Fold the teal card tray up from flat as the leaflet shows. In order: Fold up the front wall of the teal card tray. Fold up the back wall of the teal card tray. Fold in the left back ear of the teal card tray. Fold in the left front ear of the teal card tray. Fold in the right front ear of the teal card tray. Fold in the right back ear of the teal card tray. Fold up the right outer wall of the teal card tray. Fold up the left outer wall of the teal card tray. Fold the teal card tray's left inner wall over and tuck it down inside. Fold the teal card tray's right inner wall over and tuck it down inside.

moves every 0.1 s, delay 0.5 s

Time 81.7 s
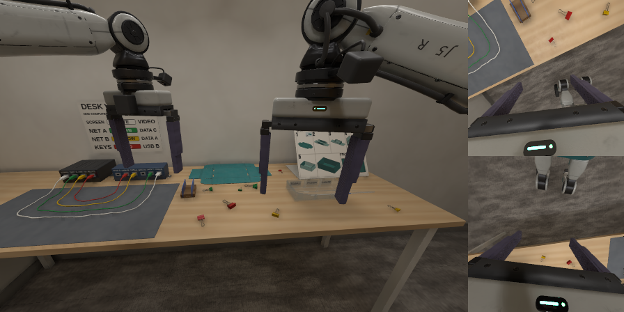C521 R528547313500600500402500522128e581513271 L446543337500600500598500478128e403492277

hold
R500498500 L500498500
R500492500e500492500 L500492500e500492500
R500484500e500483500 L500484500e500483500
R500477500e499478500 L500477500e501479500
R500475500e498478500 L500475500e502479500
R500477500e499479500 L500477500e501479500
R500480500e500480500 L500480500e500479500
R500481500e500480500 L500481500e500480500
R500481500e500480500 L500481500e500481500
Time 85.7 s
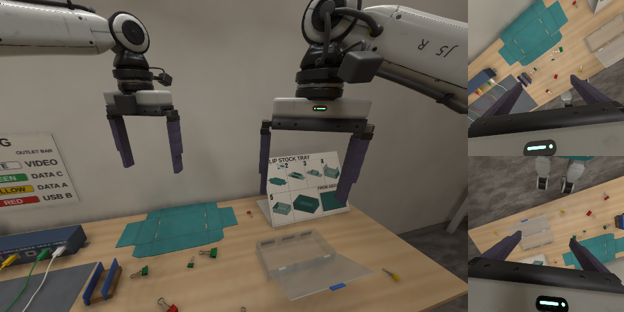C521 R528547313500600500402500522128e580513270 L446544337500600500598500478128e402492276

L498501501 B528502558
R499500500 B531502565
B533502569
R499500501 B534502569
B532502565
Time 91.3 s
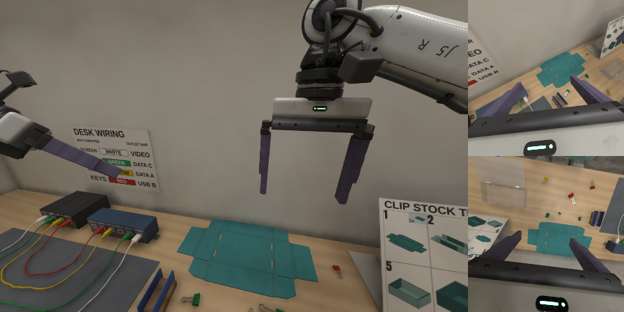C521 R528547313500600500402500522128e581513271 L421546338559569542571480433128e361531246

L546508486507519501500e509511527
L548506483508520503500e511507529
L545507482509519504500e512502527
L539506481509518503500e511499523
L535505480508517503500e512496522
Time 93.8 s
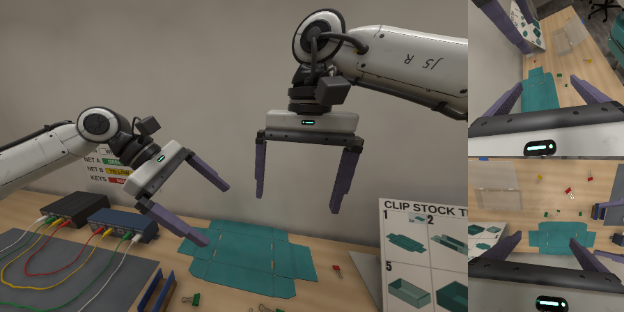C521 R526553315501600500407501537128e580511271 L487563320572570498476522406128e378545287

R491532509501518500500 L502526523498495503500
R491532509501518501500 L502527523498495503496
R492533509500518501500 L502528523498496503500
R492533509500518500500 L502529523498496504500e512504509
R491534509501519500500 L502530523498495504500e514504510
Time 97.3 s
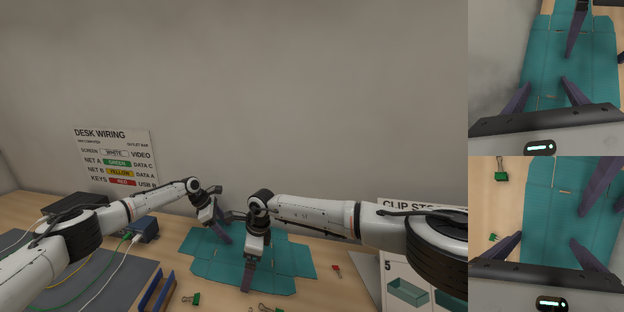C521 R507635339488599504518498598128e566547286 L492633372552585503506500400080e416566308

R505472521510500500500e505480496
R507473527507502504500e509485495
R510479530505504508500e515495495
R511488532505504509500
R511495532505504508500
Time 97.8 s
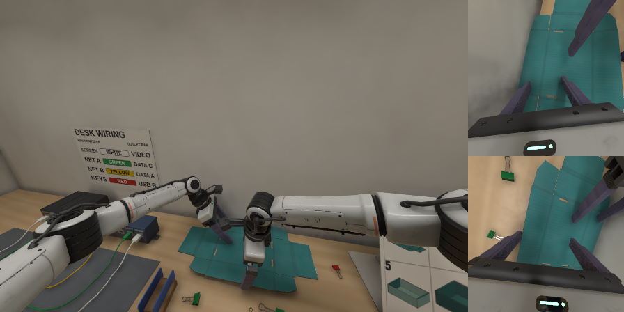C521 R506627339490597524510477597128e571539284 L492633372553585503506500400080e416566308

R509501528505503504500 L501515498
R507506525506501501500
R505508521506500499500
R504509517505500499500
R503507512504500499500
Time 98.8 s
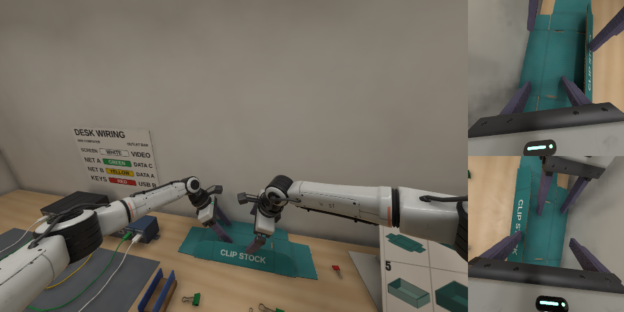C521 R512618360480590538520465592128e576539282 L492633372553585503506500400080e416566308

R494498476484500503460 L501515498500501501500
R496498480485500504468
R505499493491499505500
R514504506496499507500
R506514508499500508500
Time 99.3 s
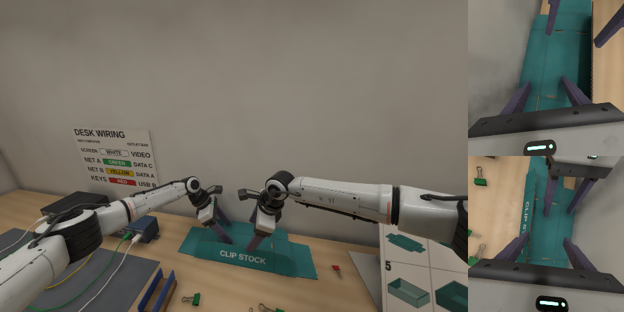C521 R511617354477594526521479595083e576540282 L492633372552585503506500400080e416566308

R494524505500500508500
R490526502500500508500
R493525500500500507500
R497524500500500504500
R499523501 L501513498
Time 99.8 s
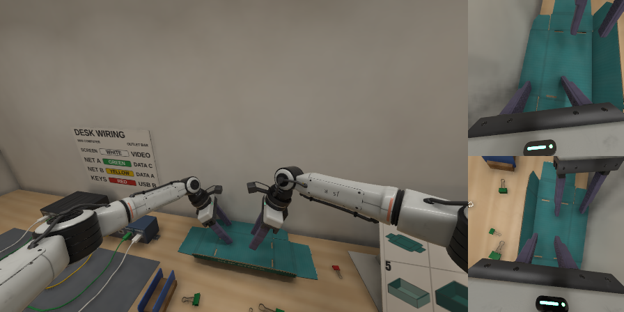C521 R513617349468594509521497598044e577543282 L492633372553585503506500400080e416566308

R498518502 L500506498
R499511500 L499498496500501502527
R502506490 L500494491500504507500
R505506479 L501491487501507512540
R506506472 L503492483501508514540e509480506
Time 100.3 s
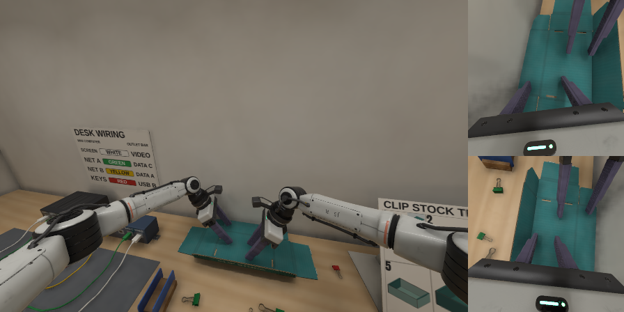C521 R509631349457590509521500598044e579554282 L492633372553585503506500400080e416566308

R505507470e519491492 L504495482500508514527
R503507469e516492493 L504500484500508514500
R503507470 L504504487501508514500
R503507475 L504505492501508514500
R502507482 L504504497500507514500
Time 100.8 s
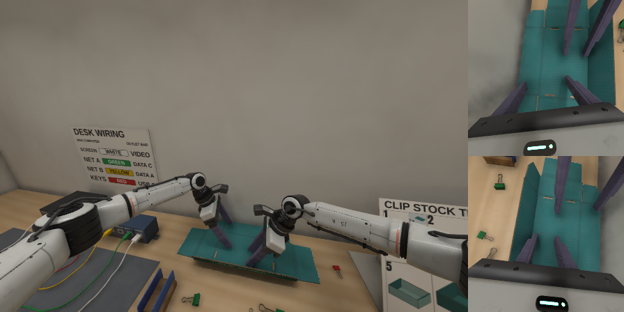C521 R510633344456589511522499598043e583555279 L492630367541591500498501400112e416563308

R499510494 L504505502500507514500
R496513504 L503505505501507512500
R495514506 L502504504501504508500
R497514504 L501503504500502504500
hold
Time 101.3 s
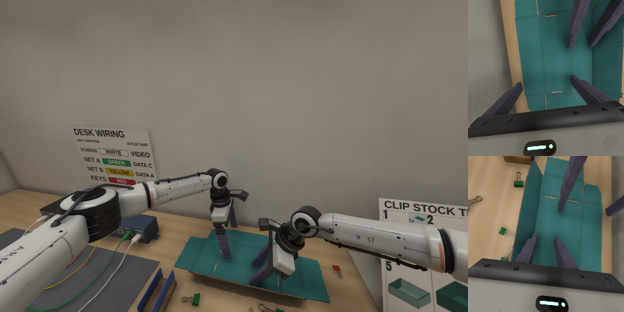C521 R511633331457589511522498598043e593551275 L494631360516599497483500401128e427556311

hold
hold
hold
hold
L499502503
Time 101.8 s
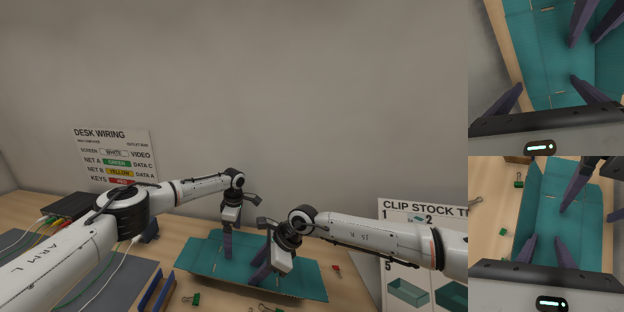C521 R510633332457590509521500598044e591552276 L495632362499600497475497403128e442555312

L499503503
hold
hold
L500507501500500501500
L499512499500500502500
L498512494
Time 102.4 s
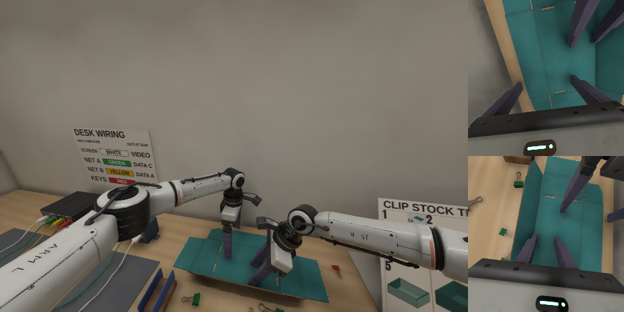C521 R510633332457590509521500598044e591552276 L495632362499600497475497403128e442555312

L498509490499500499500
L498508490496500492500
L498507492495499487500
L502507490496493490500
L506507489496488497500
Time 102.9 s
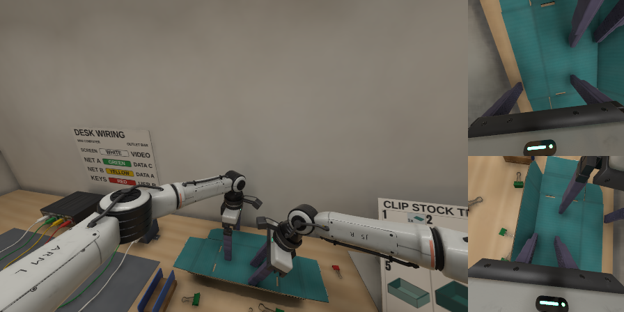C521 R510633333457590509521500598044e591552277 L495635362498600498475498403128e443556312

L507501491491490501500
L504493492484495502500
L502486491482498501500
L502481489485500500500
L502478486488501500500
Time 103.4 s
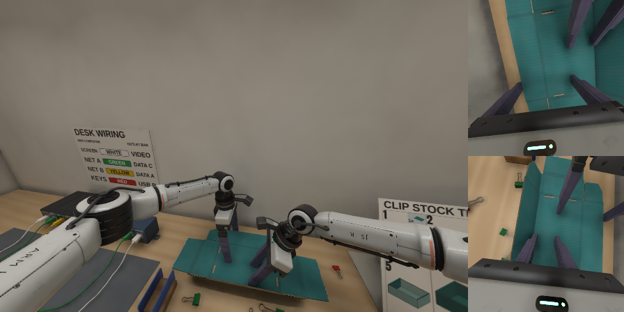C521 R510633332457590509520500598044e591552276 L495635360512599495483498402128e433558312

L502476484491502500500
L500477478493505500500e488488502
L497482474495507500500
L493490471497508500500
L492497470497507500500
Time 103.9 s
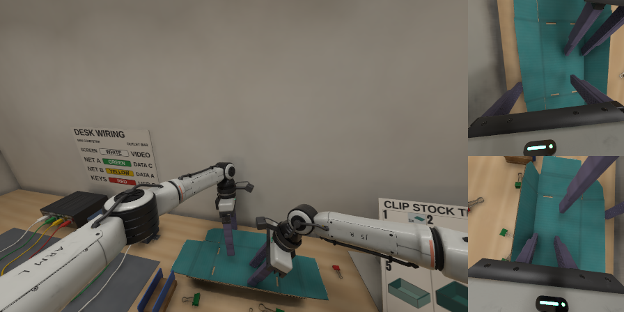C521 R510633332457590509520500598043e591552276 L495627358511597477491478403128e446556311

L492503474495504500500
L494507478493502501500
L496509482493501501500
L496510485493500501500
L497508490
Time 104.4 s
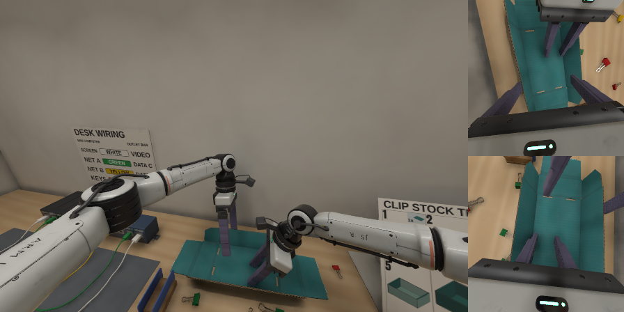C521 R510633332457590509520500598043e591552276 L493617347508596472483473405128e438551313

L498506496497500501460
L500501506502500500460
L502497516507500498460
L505497524511500497460e495489500
L506498528514500497460e495490500
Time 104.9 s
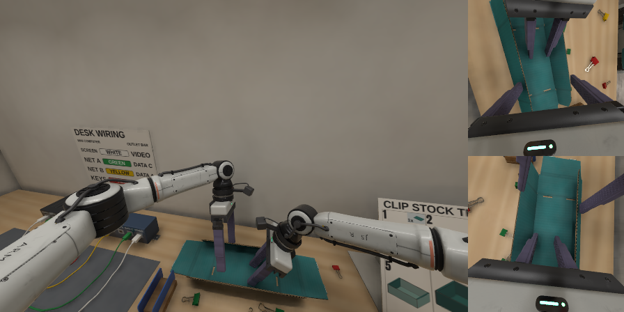C521 R510633332457590509520500598043e591552277 L491620337506593465480466408128e430554312

L505498527515500497460e492492500
L502498525514499498460e489495498
L492498528510499499460e493497500
L483498533505500500478
L477499535503500502500
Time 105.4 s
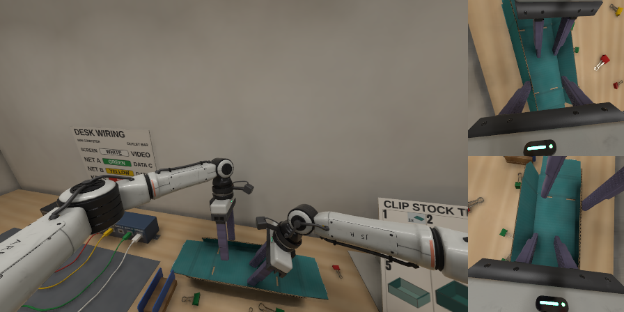C521 R510633332457590509520500598043e591552276 L492618344509597478479480404072e428551312

L478500534503500502500
L479502532506500500500
L479504530510500498500
L478504529513500498500
L481504526513500498500
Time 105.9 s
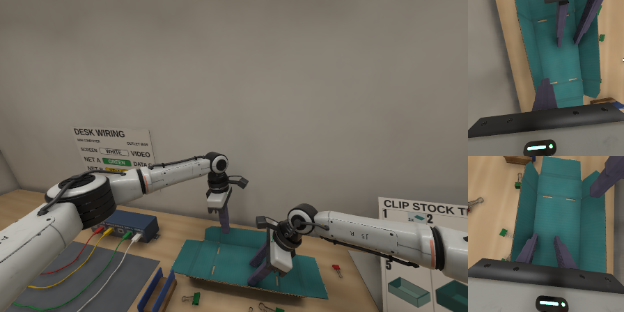C521 R510633332457590509520500598043e591552276 L488616360510599496480498402000e425548312

L488504517508500498500
L495503508503500499500
hold
hold
hold
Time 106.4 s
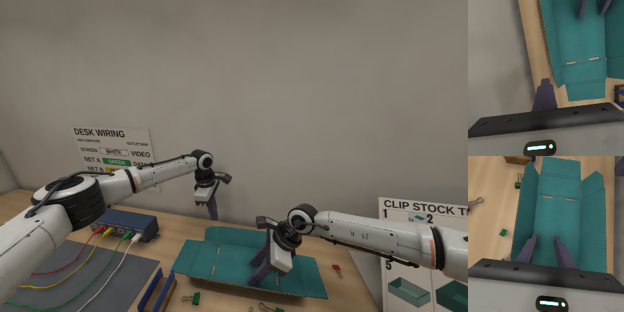C521 R510633332457590509520500598043e591552276 L476617376512598513480515403000e420549311

L495519497500497500500e493502498
L491533491499495500500e488509496
L491527478495497501500
L495513466491499502500
L500506462489500502500
L508508461488500502500
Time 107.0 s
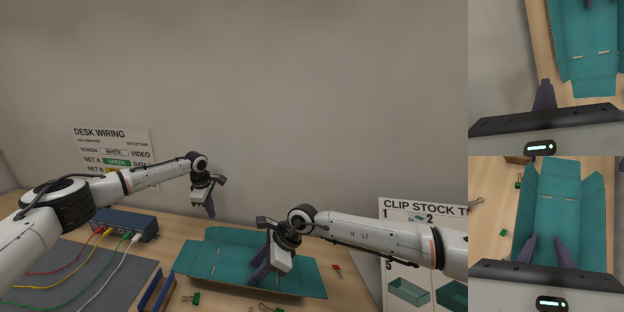C521 R510633332457590509520500598043e591552276 L474617379513597518480520404000e416550310

L518509468491500501500
L526510476494500501500e515502505
L528510486496500501500e520501506
L527508494
L520506499
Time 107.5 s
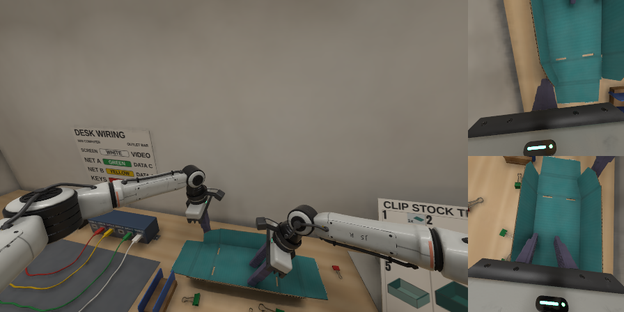C521 R510634332457590509520500598043e591553277 L470628365510599509484510402000e410553308

hold
L484499503
L464495501
L464487489
L475481475
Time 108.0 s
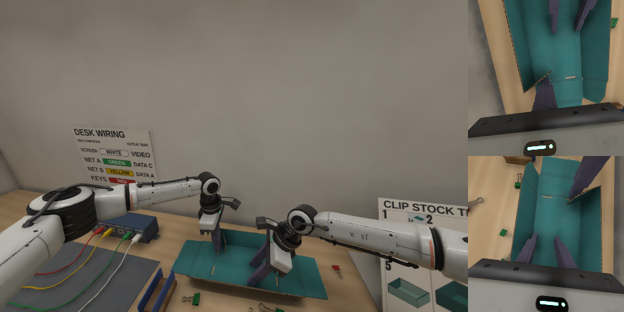C521 R510633332457590509520500598043e591552276 L483631353508600499484500401000e417554310

L482477467e467485486
L484476464
L485481461
L486487458
L487497456
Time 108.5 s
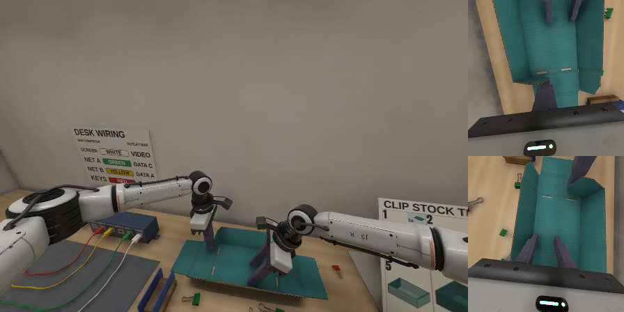C521 R510633332457590509520500598043e591552276 L474629350509600499484500401000e408553307

L488507459
L493521475
L498530495e499508499
L503524518e509506507
L507513534e515504512
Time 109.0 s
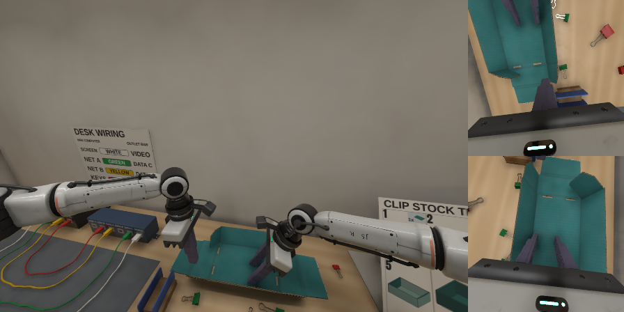C521 R510633332457590509520500598043e591552276 L465617329509600500484501401000e391547299

L513507538e522503516
L519506536e525502517
L527508527e530504518
L532509517e530506516
L531509507e527505513
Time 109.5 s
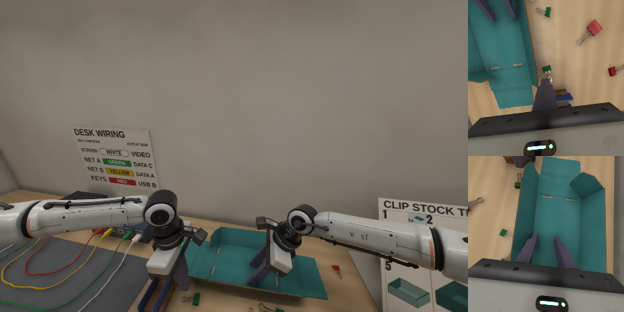C521 R510633332457590509520500598043e591552277 L462627321508600499484500401000e387551295

L527508500e521504509
L520505498e513503505
L512503501500500498500e505500502
L507501518499500494500
L509498533498500489500
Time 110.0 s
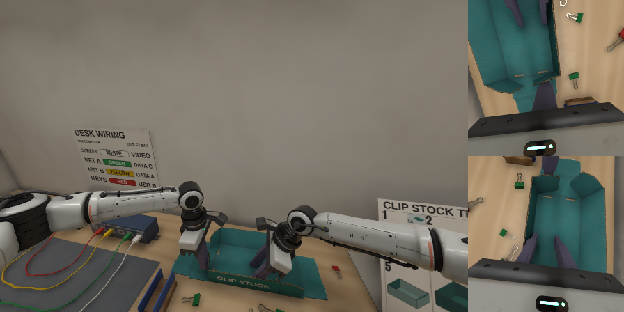C521 R510634332457590509520500598043e591553277 L474631336508600498484499401000e402554305

L518497524498500485500
L528498507498500484540
L532501495498500484540
L531504491498500486540
L518508495498500491540
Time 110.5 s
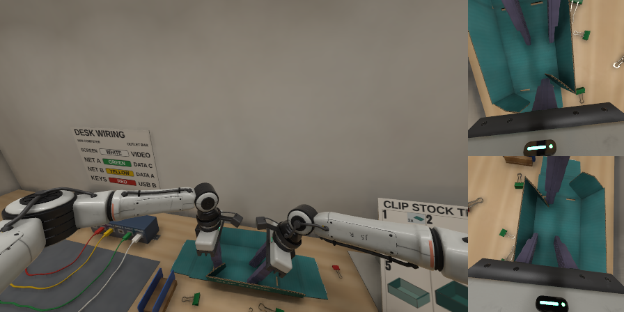C521 R510633332457590509520500598043e591552277 L484632339512599498484500401000e409555308

R501512502 L506511499499500496540
R501505502 L501514501500500499540
R503496501500500499460 L501515501500500500524
R512483498500498498460 L500515499
R522472493500495496460
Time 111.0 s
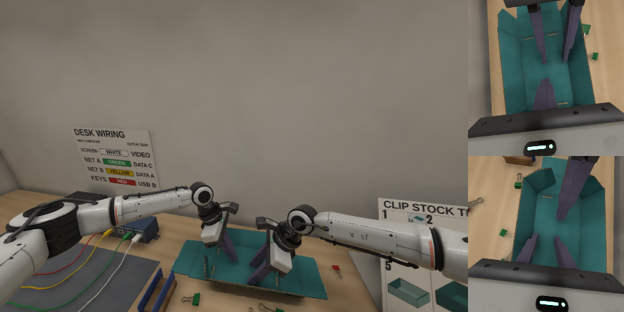C521 R510633332457590509520500598043e591552276 L498631342539592494484500401000e409562307

R528473489498496491471
R530477486497499486500
R531481483497500484500e502468495
R531485479497500484500
R530491473497500486500
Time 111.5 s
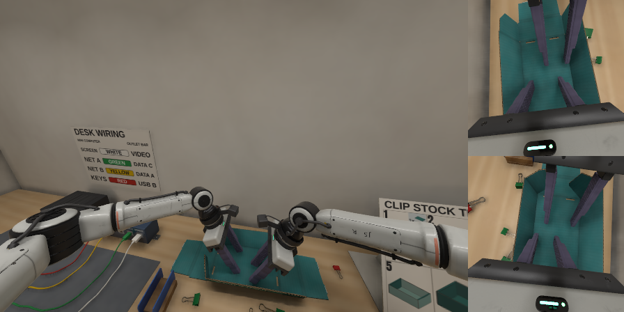C521 R512630332458590509519500598029e593550275 L500633342543590493484500401063e409564306

R529496467497500489500
R524501464498500493500
R517505465
R510505477
R504503491
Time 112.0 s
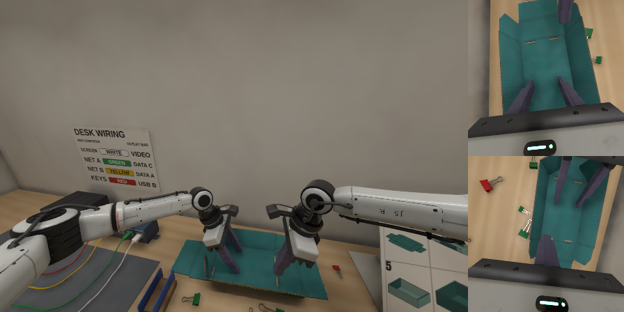C521 R528617323481598504516499599000e597535272 L500633343543590493484500401063e409564306

hold
hold
hold
hold
hold
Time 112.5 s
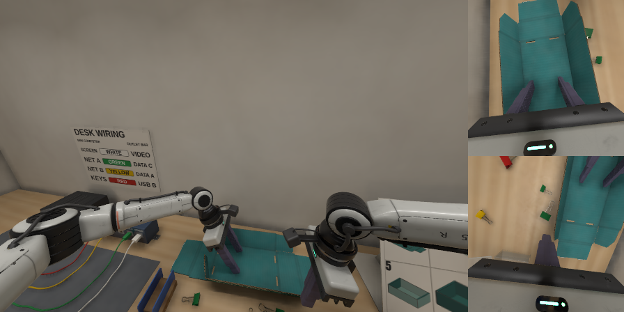C521 R539617305491600503516499599000e605530263 L500633343543590493484500401063e409564306

hold
R500501502
hold
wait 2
R501518503
R502533508e494513509
